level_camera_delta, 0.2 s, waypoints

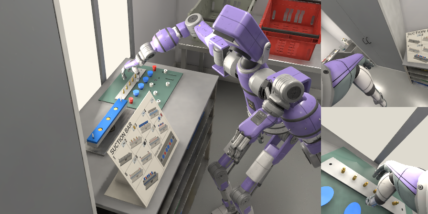R -173 1204 1797, 0 100 0, -94 0 35, 64, tips 15 7 124, 24 86 125, 7 87 125, -10 40 66. L 263 812 832, 0 100 0, 87 0 49, 96, tips 15 12 123, 21 -106 124, 4 -106 125, -13 -107 122. Base. Camera 2033, 0 62 79, 100 0 0

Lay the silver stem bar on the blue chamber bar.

R500518500500500500494t500504500i500495500m500496500r500500499 L500500500500500500500 B500500500
